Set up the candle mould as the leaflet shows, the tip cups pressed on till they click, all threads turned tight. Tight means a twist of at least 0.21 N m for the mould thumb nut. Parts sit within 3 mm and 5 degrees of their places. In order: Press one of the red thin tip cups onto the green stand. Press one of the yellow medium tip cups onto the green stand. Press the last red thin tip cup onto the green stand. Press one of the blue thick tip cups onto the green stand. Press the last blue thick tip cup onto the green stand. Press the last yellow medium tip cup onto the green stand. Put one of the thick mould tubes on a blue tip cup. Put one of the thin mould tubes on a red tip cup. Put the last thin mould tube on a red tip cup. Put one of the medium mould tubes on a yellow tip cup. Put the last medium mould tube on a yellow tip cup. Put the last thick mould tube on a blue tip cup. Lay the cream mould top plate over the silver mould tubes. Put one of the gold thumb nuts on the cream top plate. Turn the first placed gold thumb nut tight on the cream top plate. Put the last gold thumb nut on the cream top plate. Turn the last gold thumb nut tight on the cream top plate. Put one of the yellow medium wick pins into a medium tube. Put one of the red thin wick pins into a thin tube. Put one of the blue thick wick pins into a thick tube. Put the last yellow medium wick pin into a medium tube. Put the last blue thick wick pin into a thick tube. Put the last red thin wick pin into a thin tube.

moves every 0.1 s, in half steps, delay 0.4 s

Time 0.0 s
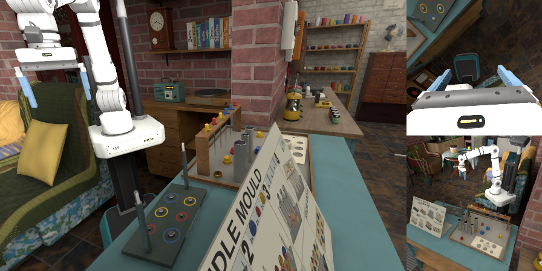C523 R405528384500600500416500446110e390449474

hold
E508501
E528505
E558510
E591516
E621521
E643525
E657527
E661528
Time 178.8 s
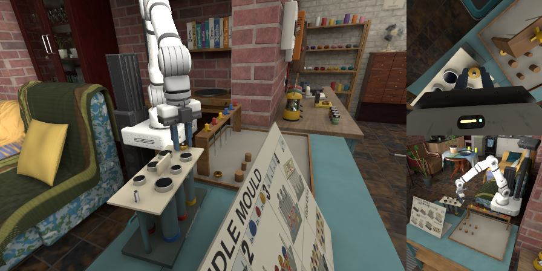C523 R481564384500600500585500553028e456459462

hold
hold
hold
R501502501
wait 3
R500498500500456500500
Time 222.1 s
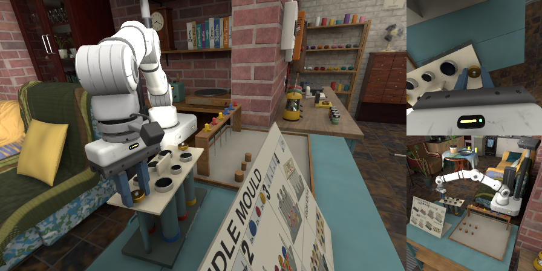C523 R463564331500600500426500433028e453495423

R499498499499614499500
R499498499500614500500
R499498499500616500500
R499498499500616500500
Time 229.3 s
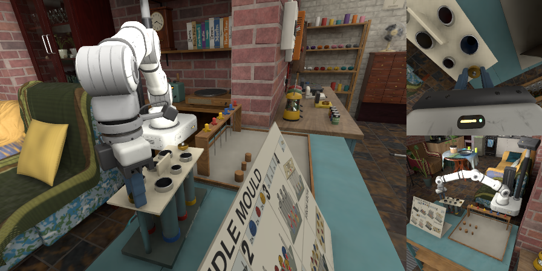C523 R463565331500600500545500411028e453495423

R500500500500556500500
R500500500500552500500
R500500500501552499500
R500500500501552499500
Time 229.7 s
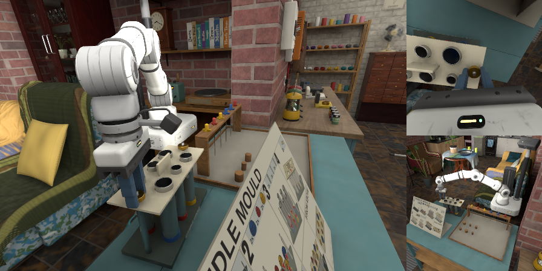C523 R463565331500600500481500402028e453495423

R500500500500554500500
R500500500500554500500
R500500500501552499500
R500500500501552499500
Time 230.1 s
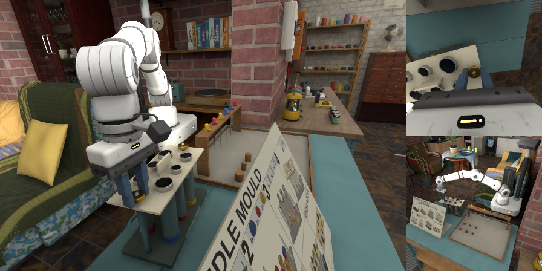C523 R463565331500600500445500416028e453495423

R500500500501552499500
R500500500501552499500
R500500500501554499500
R499500499501554499500
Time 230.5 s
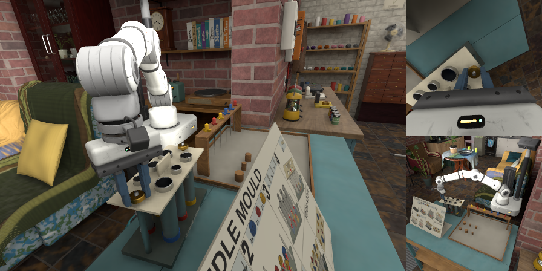C523 R464565331500600500418500443028e453495423

R499500499500554500500
R499500499500552500500
R500500500500484500500
hold
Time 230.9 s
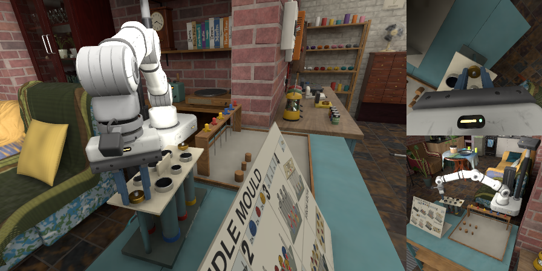C523 R464565331500600500403500478028e453495422

hold
R499500501500496500500
hold
R499500501500500500500
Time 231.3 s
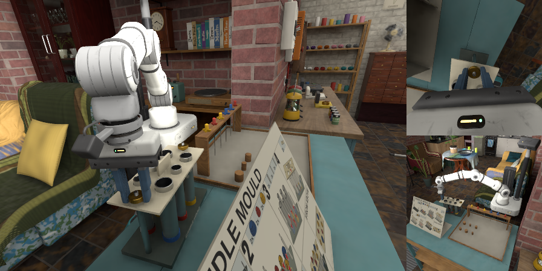C523 R464565331500600500401500486029e453495422

R499500501500508500500
R499500501500516500500
R500500500500520500500
R500500500500520500500
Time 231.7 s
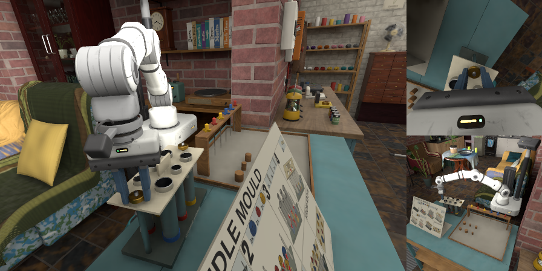C523 R464565331500600500401500485028e453495423

R500500500500522500500
R500500500500518500500
R500500500500512500500
hold
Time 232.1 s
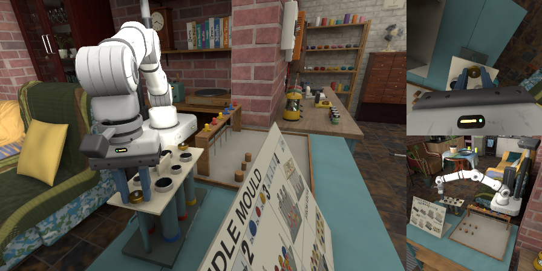C523 R464565331500600500400500493028e453495423

hold
R500500500500502500510
hold
hold
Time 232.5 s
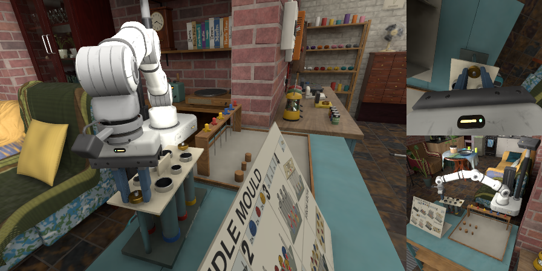C523 R464565331500600500400500502028e453495423

hold
R500496500
R500478500
R502454504
R510434525500502500500
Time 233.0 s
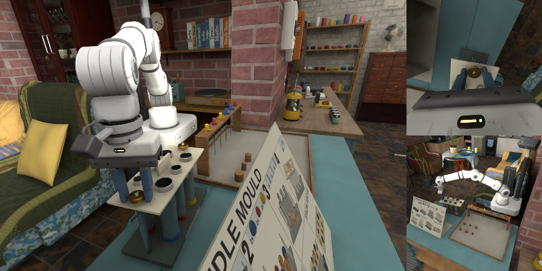C523 R464565331500600500400500503038e453495423

R519430550500504500482
R530448576
R537474593500504500500
R541492600
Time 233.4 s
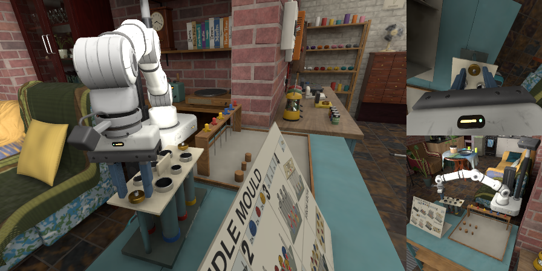C523 R464559331500600500400500503038e453491425

R543496601503504500500
R543496601503506500500
R540496602
R541496603500504500500
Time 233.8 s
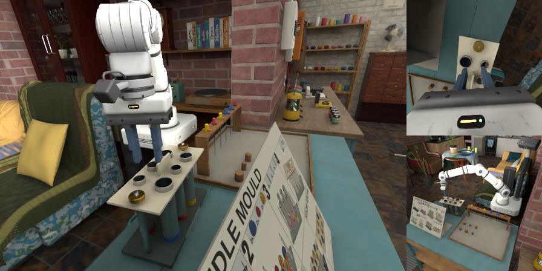C523 R470550348500600500400500506023e455474441

R541496600500504500500
R541496600500504500500
R541496600501504499500
R541494603501506499500
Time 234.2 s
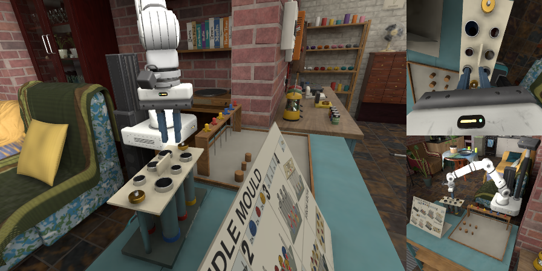C523 R479549369500600500400500509020e456462457

R541496600
R541496600501504501500
R540498596503504500500
R532506578501504499500
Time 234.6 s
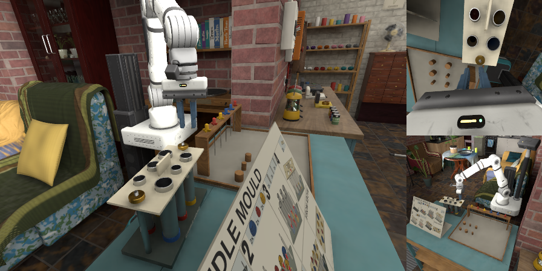C523 R488548390500600500401500512020e456454473

R522518553
R511516526
hold
hold
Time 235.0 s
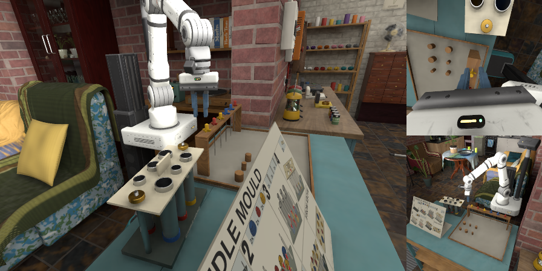C523 R496548411500600500401500515020e455451486

hold
R501516496
R501532496
R501540496
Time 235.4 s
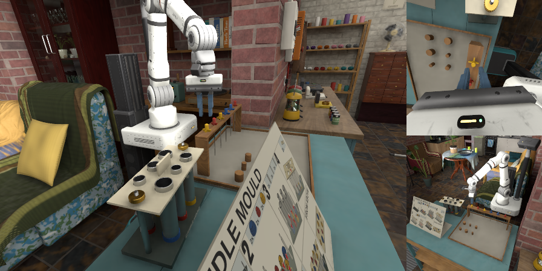C523 R498550416500600500401500516020e455450487

R501538499
R500532500
R500524500
hold
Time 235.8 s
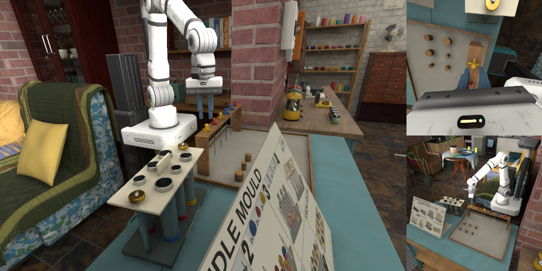C523 R498555415500600500401500516020e456451485

R500504500
hold
R500500500500502500479
hold
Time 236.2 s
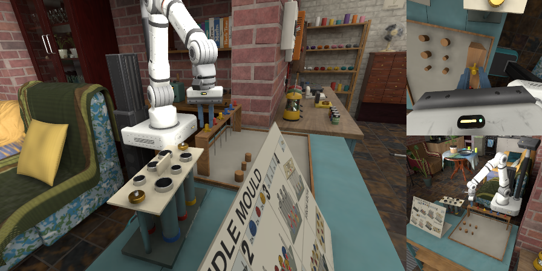C523 R498561415500600500401500516020e458452482

R499498501500500500500
hold
R500500500
hold
hold
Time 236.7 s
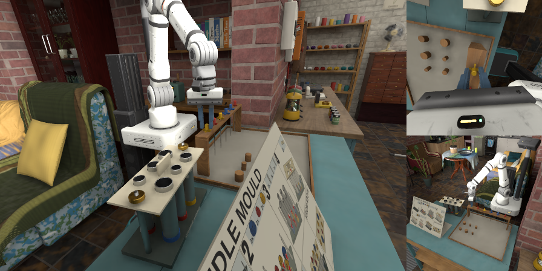C523 R498561415500600500401500517020e458452482

hold
hold
hold
R500484500
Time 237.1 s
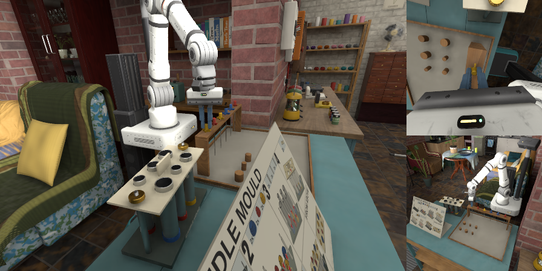C523 R498561415500600500401500516012e458452482

R500464500
R500438500
R499420501
R499404501
R500396500
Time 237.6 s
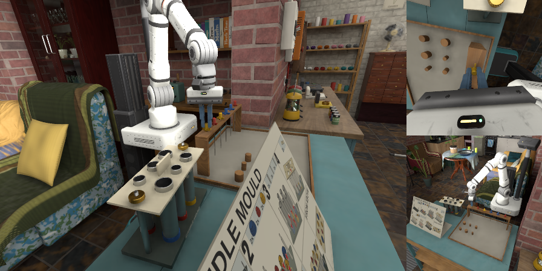C523 R499558415500600500401500516011e457451484

R500392500
R498394496
R492402476501498501500
R484420450501496501500
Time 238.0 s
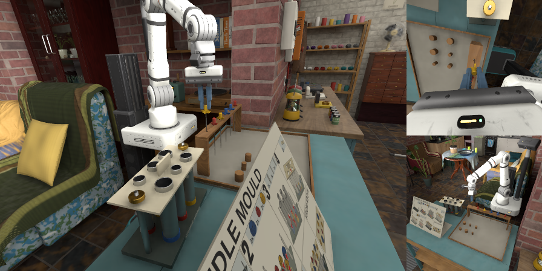C523 R498538415500600500401500516011e452449491

R477454422500494500500
R469484404500494500500
R466498395500492500500
R467502394499492501500
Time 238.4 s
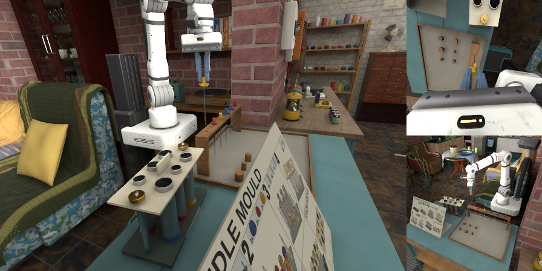C523 R497518410500600500401500515011e452449491

R467502394499492501500
R467504400499494501500
R472520412499494499500
R479538434
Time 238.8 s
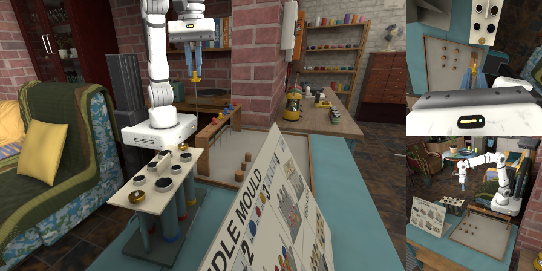C523 R490516389500600501400500510011e455453476

R488554462499498501500
R495566485499498501500
R500576497
R499582501
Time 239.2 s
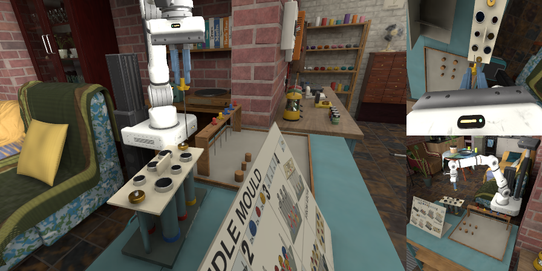C523 R485520371501600501400501506011e457460460

R499586501
R500586500
R500576500
R500560500
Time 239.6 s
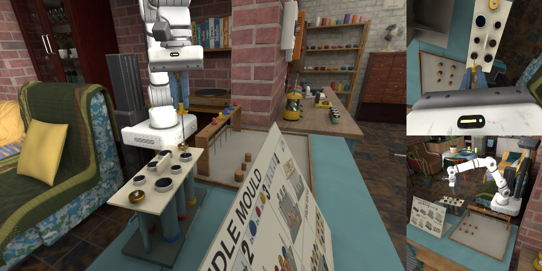C523 R484535369500600500400500505011e457462458

R500534500
hold
hold
hold
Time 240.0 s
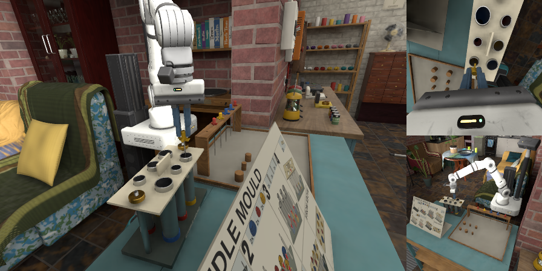C523 R484551369500600500400500505011e458464455

hold
R500508500
R500516500
R501522499
R501520499
R501518501
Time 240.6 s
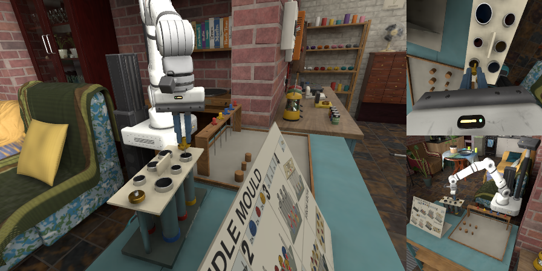C523 R484553369500600500400500505011e458464454

R500516500
R500514500
R500514500
hold
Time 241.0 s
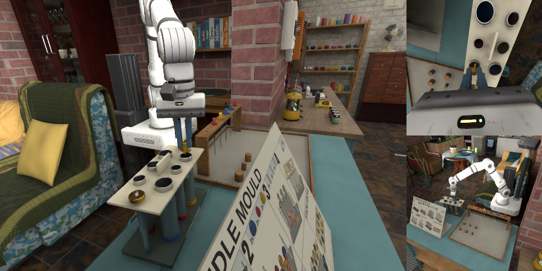C523 R484557369500600500400500505011e459465453

hold
R500506500
R500508500
hold
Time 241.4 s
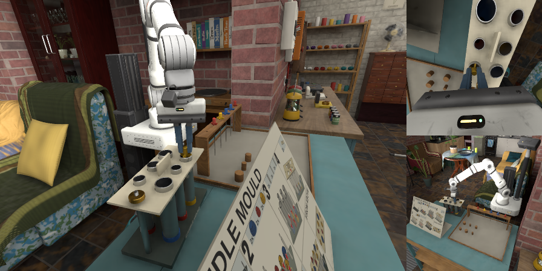C523 R484560369500600500400500505011e459466452

hold
R500504500
R500500500500500500510
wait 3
R500494500
R501472501
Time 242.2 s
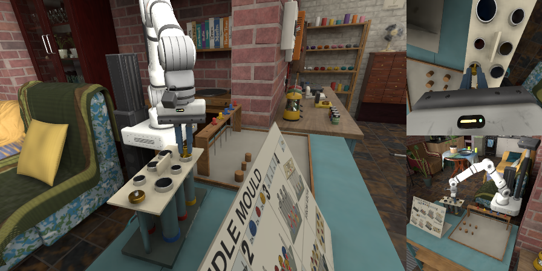C523 R484560369500600500400500505019e459466452

R502450510
R515450543500502500500
R528464579500506500500
R539480603500506500500
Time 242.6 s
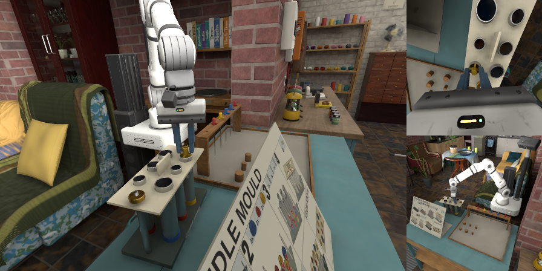C523 R484558369500600500400500505021e459465453

R539488609501506501500
R538492610501506501500
R538494610501506499500
R539494611501506499500
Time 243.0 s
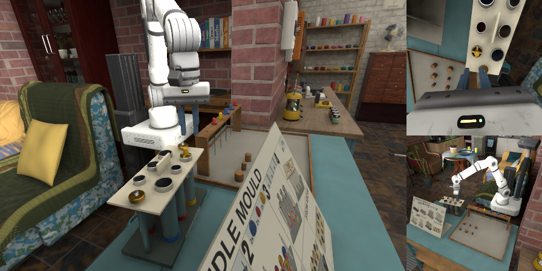C523 R489550383500600499400500508021e458458465

R539494609501506499500
R540494607500506500500
R539496606503506500500
R531506585503504500500
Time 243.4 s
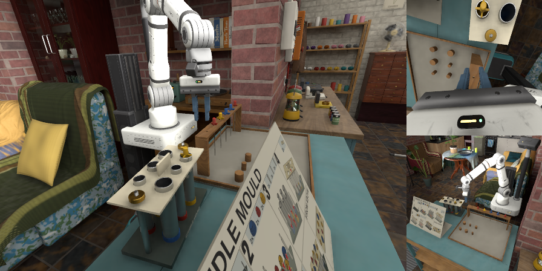C523 R497549406500600500401500512021e456452482

R521516557
R510516528
hold
hold
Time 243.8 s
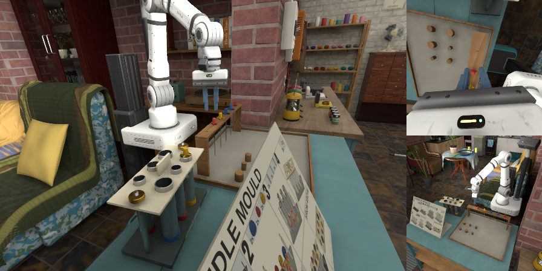C523 R505548427500600500401500516021e453449494

hold
R500514500
R500530500500502500500
R501540499
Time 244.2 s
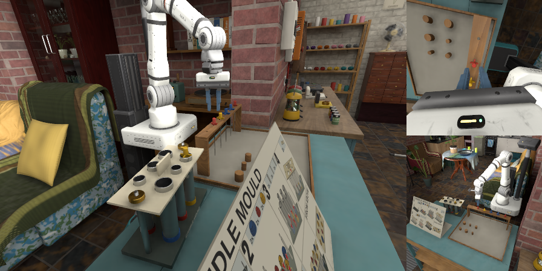C523 R506550431500600500401500516021e453449495

R501538499
R500532500
R499524501
R500512500
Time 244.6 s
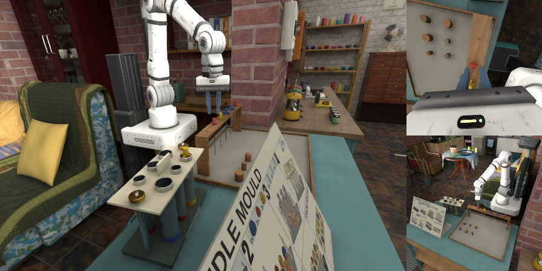C523 R506556431500600500401500517021e455449493

hold
hold
R500498500500500500478
hold
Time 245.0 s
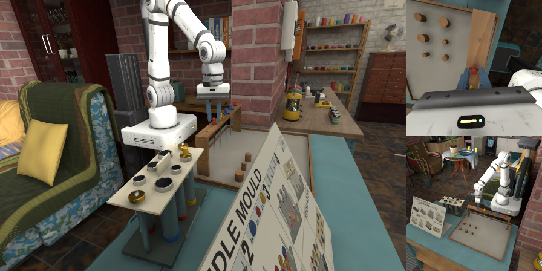C523 R506561431500600500401500517021e456450490

R500500500
hold
hold
hold
hold
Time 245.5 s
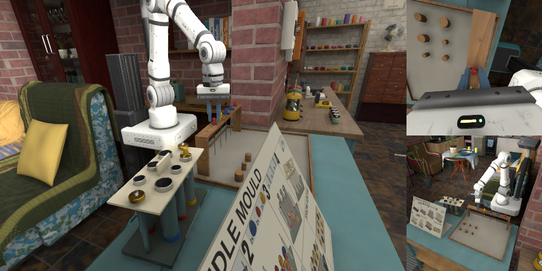C523 R506561431500600500401500517012e456450490

hold
R500484500
R500462500
R500436500
R499418501
R500402500
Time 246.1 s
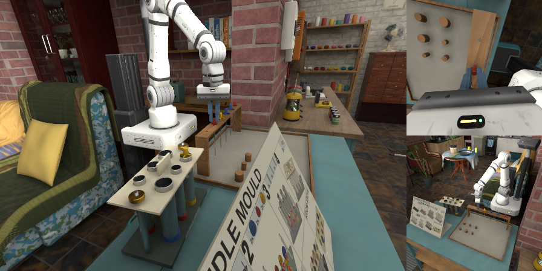C523 R506560431500600500401500517011e456450491

R499394501
R500390500
R497392494
R486406474500498500500
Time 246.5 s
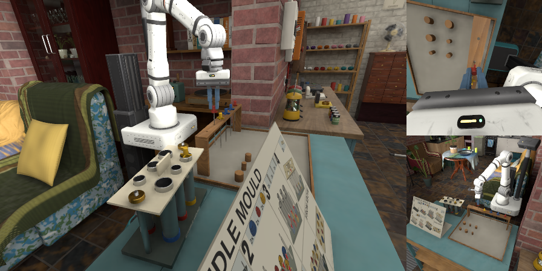C523 R506543431500600500401500517011e451448497

R474424449
R460456423500498500500
R452484407501496501500
R446500402
